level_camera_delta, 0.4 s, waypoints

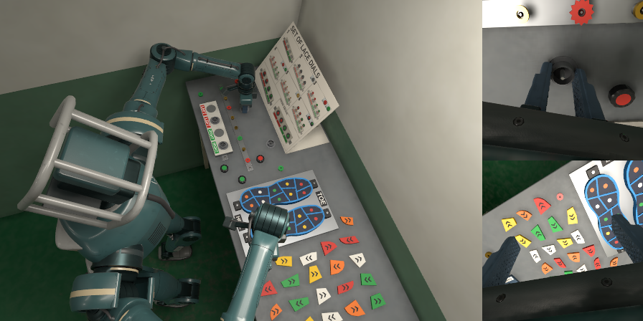R 79 848 194, 0 100 0, -4 0 100, 110. L 49 1137 836, 0 100 1, -4 -1 100, 26. Base. Camera 1156, 3 89 46, 100 -3 0

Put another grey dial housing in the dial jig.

R500500500 L492481500500500500496 B500500500
